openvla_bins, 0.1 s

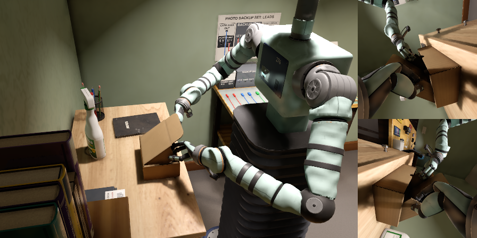R -60 40 1189, -81 58 -3, 27 34 -90, 0, tips 12 36 102, 17 44 103, 3 47 104. L -29 131 1051, -88 38 29, 7 70 -71, 0, tips 12 -36 102, 17 -44 103, 4 -47 104. Base. Camera 773, 1 -84 -54

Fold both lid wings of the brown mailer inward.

129 131 129 125 125 130 0 128 128 128 128 128 128 128 128 128 128 131 130 126 126 134 0 128 128 128 128 129 127 128 128 128 128 128 128
